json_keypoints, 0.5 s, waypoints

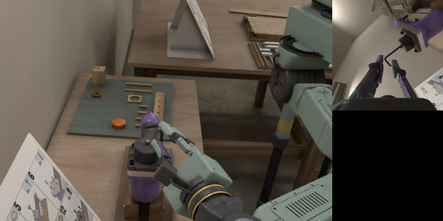R 681 234 259, 5 -100 0, 62 3 -78, 22. Camera 898 758 666, -32 -79 -52, -94 34 6
{"arm": {"points": [675.3, 354.3, 258.3, 668.1, 233.9, 275.2, 694.2, 235.1, 242.2]}}

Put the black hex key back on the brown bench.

{"arm": {"points": [678.1, 330.5, 259.6, 666.0, 210.4, 276.6, 693.4, 210.5, 244.7]}}
